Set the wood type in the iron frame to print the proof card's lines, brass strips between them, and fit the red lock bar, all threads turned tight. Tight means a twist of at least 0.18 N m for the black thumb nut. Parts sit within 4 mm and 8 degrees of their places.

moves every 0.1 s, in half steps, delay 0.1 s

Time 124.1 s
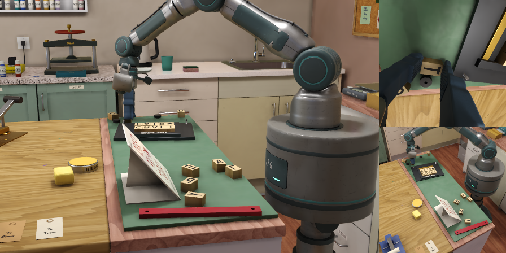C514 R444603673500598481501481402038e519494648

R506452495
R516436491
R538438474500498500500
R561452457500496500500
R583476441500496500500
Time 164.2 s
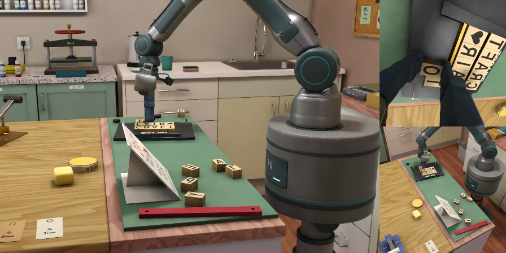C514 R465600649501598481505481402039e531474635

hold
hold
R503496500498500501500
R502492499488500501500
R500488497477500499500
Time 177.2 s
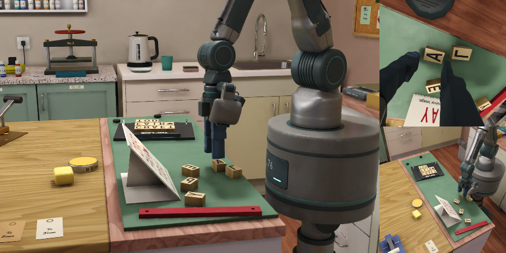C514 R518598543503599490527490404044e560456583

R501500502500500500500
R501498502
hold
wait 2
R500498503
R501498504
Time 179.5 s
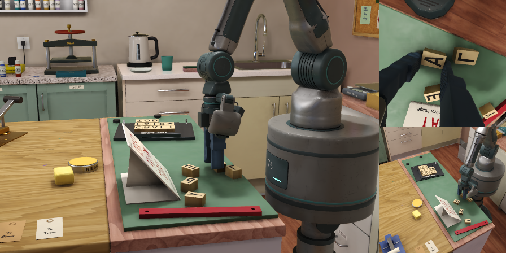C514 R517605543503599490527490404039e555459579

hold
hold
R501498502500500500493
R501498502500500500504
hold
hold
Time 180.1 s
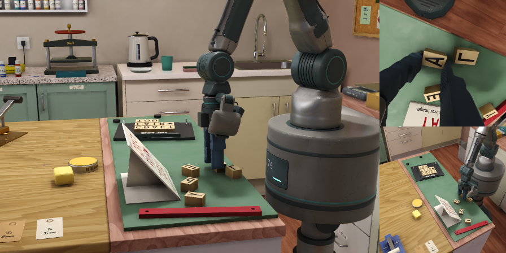C514 R517605543503599490527490404039e555459579

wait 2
R501488502
R502476503
R502454506498502501500
R500438513500506500500
R493434530500522500500
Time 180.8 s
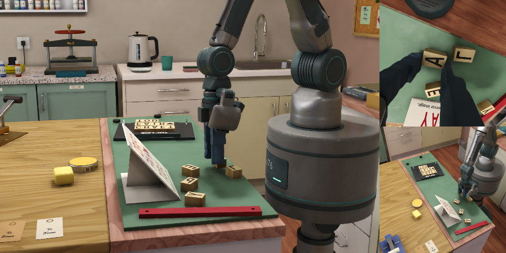C514 R517598543502599490526489404039e561455584

R485444554500542500500
R476466585500566500500
R465484608500584500500
R462496620500596500500
R461498626502600499500
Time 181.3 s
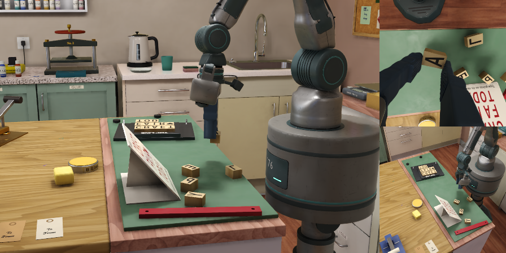C514 R511588563497599489472488405039e568451597

R463500627503600500500
R463500627503600500500
R464500626503600500500
R461498626503600500500
R461498626503602500500
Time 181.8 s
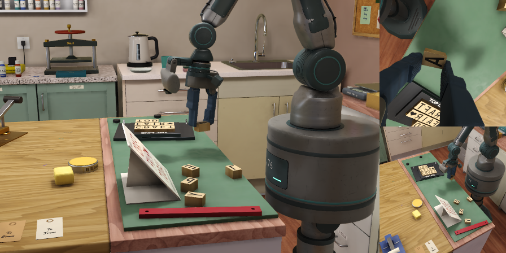C514 R500588596491599494407489465039e566450607

R461500626504602499500
R461500626504600499500
R461498626503600500500
R463498627503600500500
R463500625503600500500
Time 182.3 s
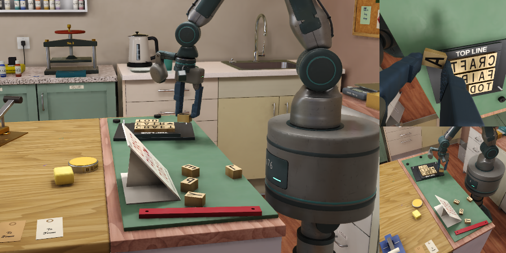C514 R490588629491600504417491554039e557454617

R462506623503600500500
R464512616503594500500
R471518599503578500500
R478522574503560500500
R487518542503536500500
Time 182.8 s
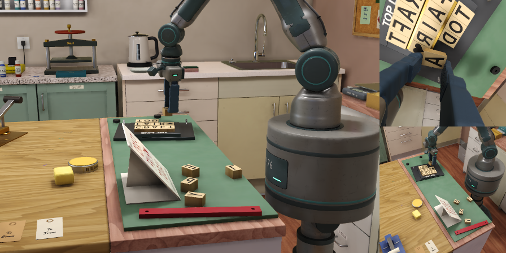C514 R481592659498600509483491598039e545462629

R496510518502516499500
R501502504
R503500500501502502500
hold
R502498499500500500500
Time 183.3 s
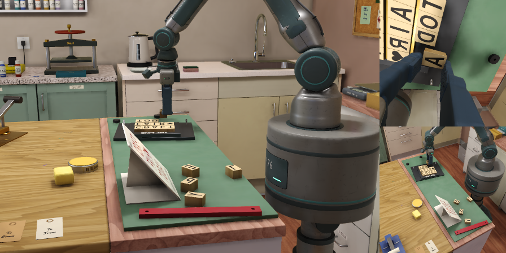C514 R479594663499599511495489599039e544463631

hold
hold
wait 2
R503496498
R504496495
hold
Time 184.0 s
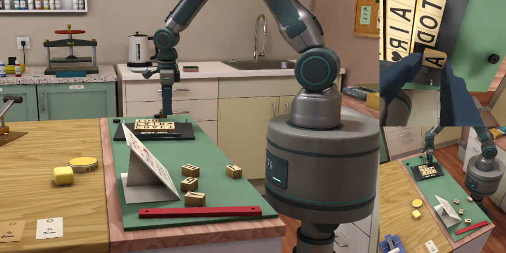C514 R479594663499599510495490599039e543463631

hold
hold
R504502499
R504508499
R503516498
R502524499
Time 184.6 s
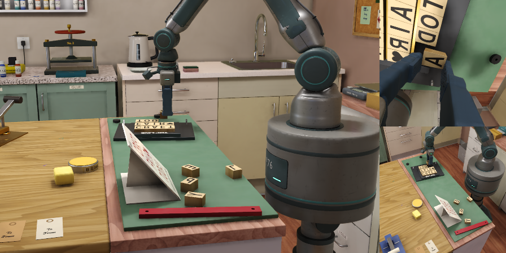C514 R480596663500599510495490599039e542464631

R499526498
R496524498
R493512498
R493504498
hold
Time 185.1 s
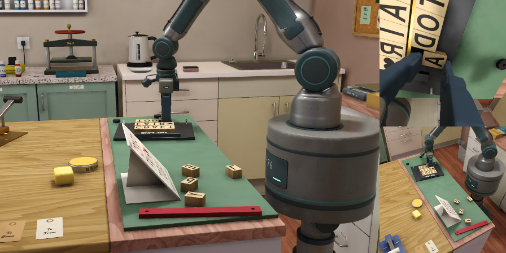C514 R478602662500599510495490599039e539467632

R499498498501500502510
R499496498501500502505
hold
hold
R502498499498500501500
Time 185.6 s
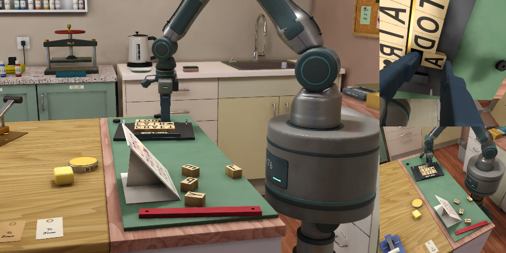C514 R478602662500599511494489599044e538467632

R504498499490500500500
R504498499482500499500
R503498500469500498500
R502498499462500499500
R501496494473500500500
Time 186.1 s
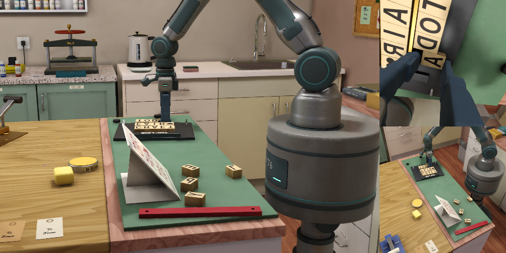C514 R478602662501600493495507600044e538470639

R502496486487500500500
R504496475
R503498470
R505498476
R504496485
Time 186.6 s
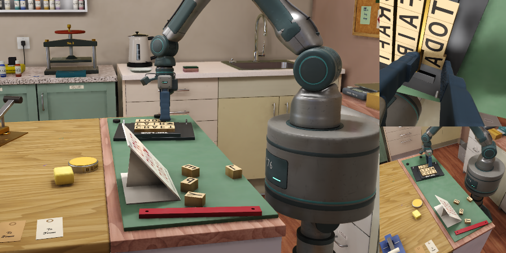C514 R478602657501599484495516599044e537470638

R502496493
hold
hold
R502496499
R502494503
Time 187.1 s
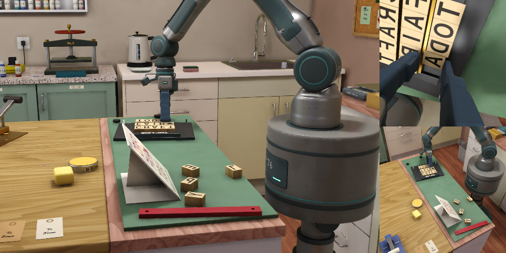C514 R478602657501599484495516599044e538469638

R502488503
R503480500
R504466492501496502500
R506456481501488502500
R509464456503468500500
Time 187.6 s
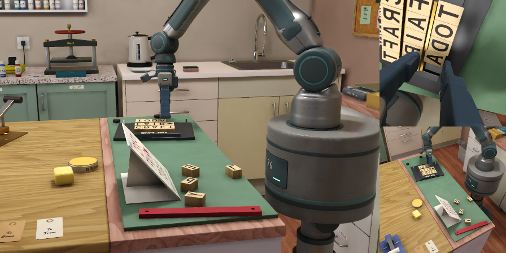C514 R478597656501599485492515599044e541466635

R515478429503448500500
R518490400503428500500
R522496382504414502500
R525498372505408504500
R525498369504406505500
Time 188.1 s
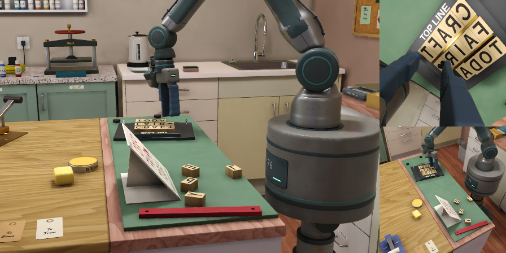C514 R482593633507599491437512577044e544461620

R525496369504406505500
R523496371501406504500
R523498371499406506500
R523498371499406506500
R523498371498406504500
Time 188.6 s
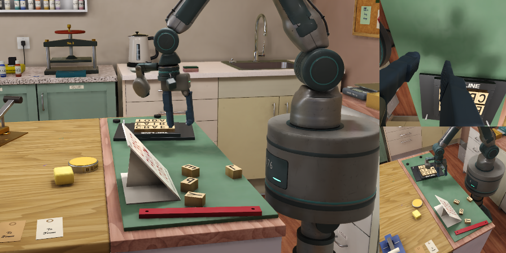C514 R488593598506600501400506501044e549458603

R525498369496406505500
R522498369494406505500
R522498369494406505500
R523498371494406502500
R523498371494406502500
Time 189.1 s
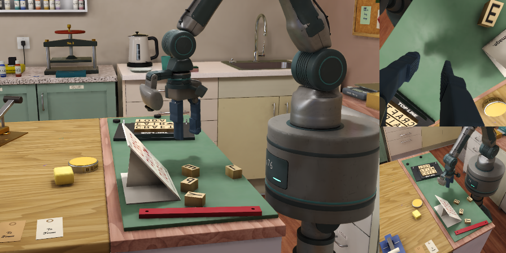C514 R494593564500600502436502423044e553458588

R522498372491406502500
R522498372491406502500
R522498372492406499500
R522498369492406499500
R521498370493406498500
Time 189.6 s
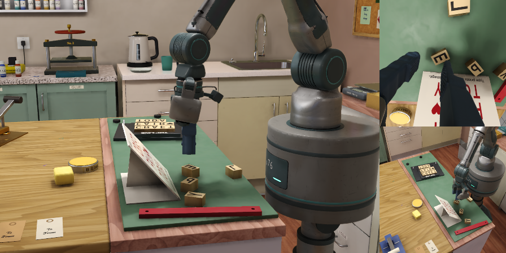C514 R500593529501600497519497402044e553463573

R522498372492406496500
R521504374494408495500
R521510380494412495500
R518518400495426496500
R511522424495444496500
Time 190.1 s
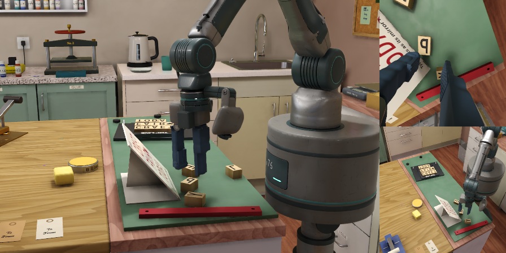C514 R506595496507600496586492449044e551474555

R506516458496466498500
R504508482499484498500
R502500496
R500498500497500500500
hold
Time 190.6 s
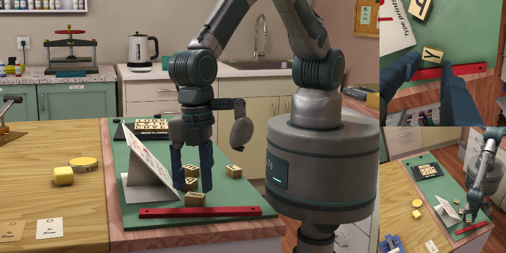C514 R507598487510599497595490470044e549479551

hold
hold
hold
R501498504
R499498506
hold
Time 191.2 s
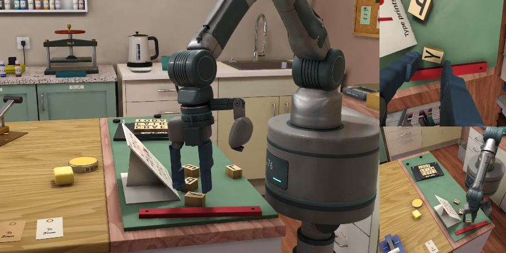C514 R507599488510599497595489469044e549479551

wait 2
R502498503
R502502503
R502510503
R502516503
R502520503
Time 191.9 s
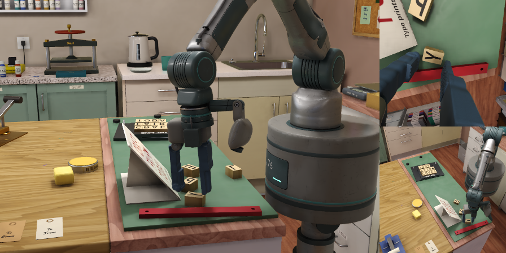C514 R507600488510599497595489469044e548480550

R502518503
R501512502
R501504502
R502500503
R502498503500500500491
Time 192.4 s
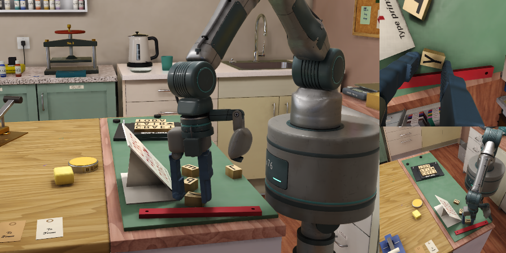C514 R507604488510599497595489469044e548481549

hold
hold
R500498503500500500493
hold
hold
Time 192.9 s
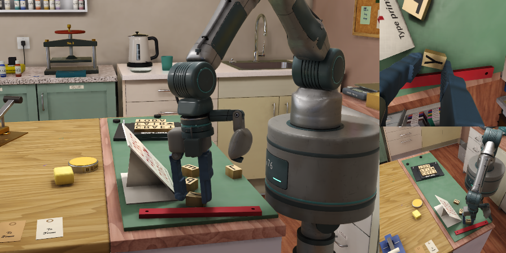C514 R507604488510599497595489469038e547481549

hold
R502488503
R502474503
R502450506500504500500
R501434514500510500500
R497434540500526500500
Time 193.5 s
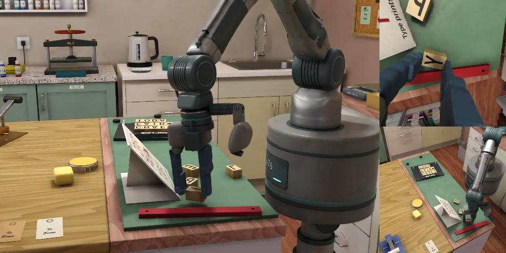C514 R507597488510599497594489467038e550477553

R494446566500544500500
R488466598500566500500
R485486621500584500500
R483496632500592500500
R486498635502594499500
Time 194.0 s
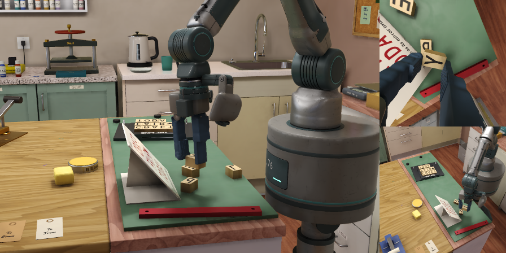C514 R504588511506599491562489422038e554463571

R486498635502594499500
R484498636503594500500
R484498636503596500500
R484498636503596500500
R484498636501594502500
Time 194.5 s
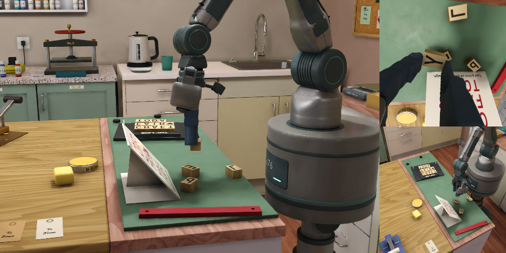C514 R500588547498599489478489403038e559455589

R484498636503594500500
R484498636503596500500
R481498636503596500500
R483498638503596500500
R484498636502596499500
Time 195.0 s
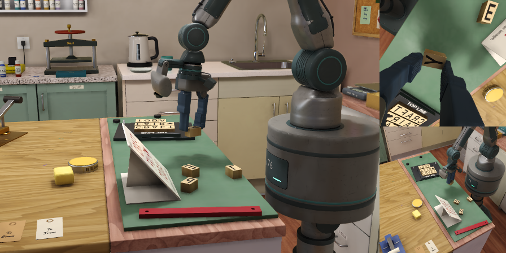C514 R495588583491599494411489456038e562452602

R484498636503594500500
R481498636504594499500
R481498636504596499500
R481498636503596500500
R484498636503596500500
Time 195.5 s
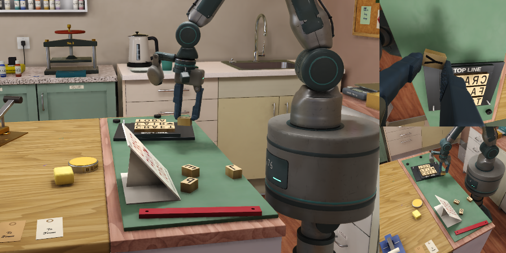C514 R490588619491600503409490541038e559453613

R484498636502594499500
R483504635502594499500
R484510629504590499500
R487518610504576499500
R490522584503560500500
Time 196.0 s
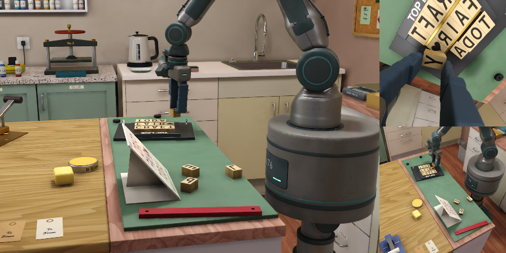C514 R486590654497600509472491595038e550458627

R494518552503536500500
R497510522502516499500
R499502506
hold
R502498499501500502500
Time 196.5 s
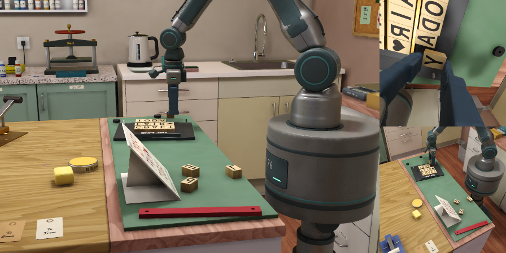C514 R485594663500600510495490599038e547461631

hold
hold
hold
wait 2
R502498496
hold
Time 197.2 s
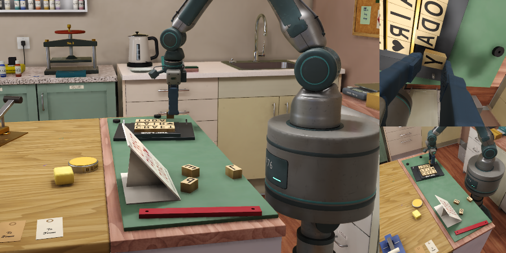C514 R485594663499599510495490599038e547461630

hold
R503496498
hold
R504498499
R504502499
R504504499
R504506499
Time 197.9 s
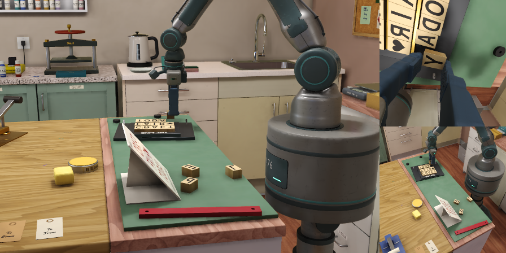C514 R485595663499599510495490599038e546461630

R502508499
R499508498
R497506500
R497504500
R499504498
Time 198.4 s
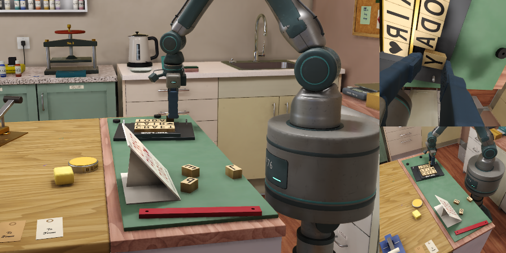C514 R484597663499599510495490599038e544463631

R500506497
R500508497
R502508499
R502506499
hold
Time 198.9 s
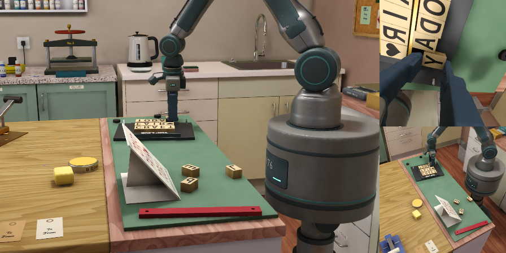C514 R484600663499599510495490599038e543464632

hold
hold
R502502499
R502506499500500500510
R502506499500500500505
hold
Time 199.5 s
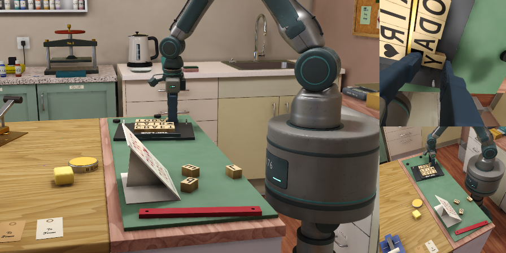C514 R484601663499599510495490599048e542465632

hold
hold
hold
hold
R503498500492500499500
R503498500482500499500
